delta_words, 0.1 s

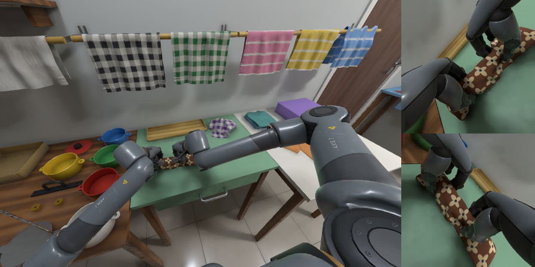R -93 510 410, -3 100 0, -60 -2 80, 9, tips 18 35 123, 25 61 125, 6 60 124, -13 42 58. L -196 510 385, 0 100 2, -4 2 -100, 12, tips 18 -35 121, 25 -62 123, 6 -65 123, -14 -43 56. Base. Head -17 40. Camera 1318, 0 64 77, 100 0 0

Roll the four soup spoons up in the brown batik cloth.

R left 2 up 18 away 11 tipaway 0 close 1t500500500i500498499m500499499r500499504 L up 18 away 12 tipaway 0 close 6t500497499i500502500m500503499r500500500 B500500500
